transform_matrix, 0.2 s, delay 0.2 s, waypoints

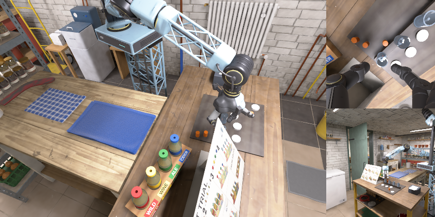R 233 856 133, -1 -1 -100, -88 47 0, 48, tips 0 -37 176, 30 124 157, 0 35 178, -30 125 157. Base. Camera 742 1009 776, -47 -48 -74, -65 76 -8
matrix: -0.470 -0.882 -0.005 0.233 -0.882 0.470 -0.013 0.856 0.014 -0.001 -1.000 0.133; gripper: 0.048; thumb: 0.000 -0.037 0.176; index: 0.030 0.124 0.157; middle: 0.000 0.035 0.178; ring: -0.030 0.125 0.157
base: 0.000 0.000 0.000

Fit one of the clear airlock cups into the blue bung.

matrix: -0.470 -0.883 -0.003 0.232 -0.883 0.470 -0.003 0.861 0.004 0.002 -1.000 0.123; thumb: 0.000 -0.037 0.175; index: 0.030 0.124 0.158
base: 0.000 0.000 0.001
